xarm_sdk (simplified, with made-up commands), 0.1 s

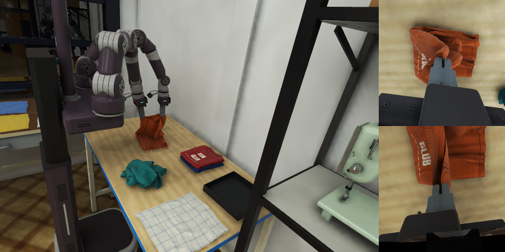R 338 109 178, 21 0 -98, -5 -100 -1, 3. L 464 86 180, 1 0 -100, -26 -96 0, 2. Base. Camera -178 -1068 711, 55 73 -41, 82 -56 11
right.set_servo_cartesian([337.6, 109.5, 178.2, -179.4, -11.9, -3.2])
right.set_gripper_position(26)
left.set_servo_cartesian([463.6, 86.0, 180.4, -179.8, -0.4, -15.3])
left.set_gripper_position(21)
base.move(0.0, 0.0, 0.0)

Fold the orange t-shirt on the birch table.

right.set_servo_cartesian([335.6, 106.9, 178.6, -178.5, -12.0, -3.7])
right.set_gripper_position(3)
left.set_servo_cartesian([462.4, 84.9, 180.7, -178.9, -0.3, -15.0])
left.set_gripper_position(6)
